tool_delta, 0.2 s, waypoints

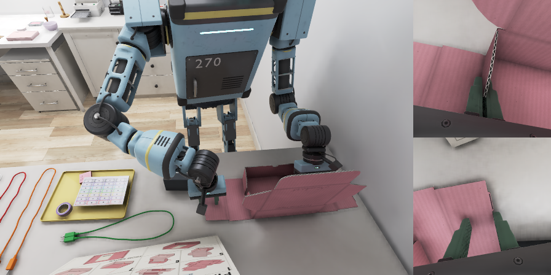R 16 670 317, 9 100 1, -99 9 -9, 35. L 371 668 346, 6 82 -57, -99 0 -10, 2. Base. Camera 693, 1 74 67, 100 -1 0

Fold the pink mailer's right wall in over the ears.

R500488480505502499499 L496502505500500500498 B500500500
